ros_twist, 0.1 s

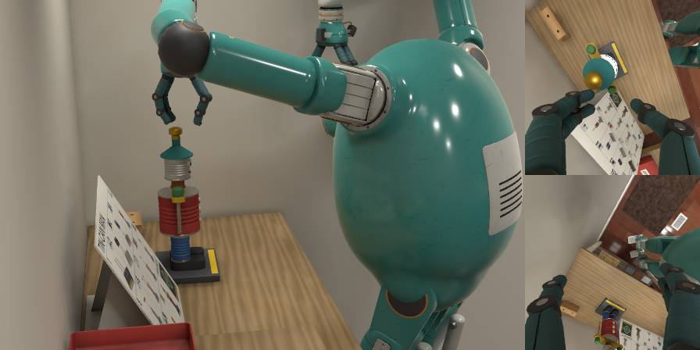R 309 -182 380, 0 -1 -100, -99 17 0, 126, tips 0 -75 146, 12 74 147, -12 74 147. L 393 277 363, 1 0 -100, -97 -23 -1, 50, tips 0 34 145, 12 -33 147, -12 -32 146. Base. Camera -818 1646 745, 57 -78 -27, -81 -59 -2

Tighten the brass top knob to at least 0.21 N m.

right_twist: {linear: {x: 0.000, y: 0.000, z: 0.000}, angular: {x: 0.00, y: 0.00, z: 0.00}}
right_gripper: {position: 0.126}
right_thumb: {thumb_x: 0.000, thumb_y: 0.000, thumb_z: 0.000}
right_index: {index_x: 0.000, index_y: 0.000, index_z: 0.000}
right_middle: {middle_x: 0.000, middle_y: 0.000, middle_z: 0.000}
left_twist: {linear: {x: -0.221, y: 0.090, z: -0.015}, angular: {x: 0.00, y: 0.00, z: 0.00}}
left_gripper: {position: 0.050}
left_thumb: {thumb_x: 0.000, thumb_y: 0.000, thumb_z: 0.000}
left_index: {index_x: 0.000, index_y: 0.000, index_z: 0.000}
left_middle: {middle_x: 0.000, middle_y: 0.000, middle_z: 0.000}
cmd_vel: {linear: {x: 0.000, y: 0.000}, angular: {z: 0.00}}
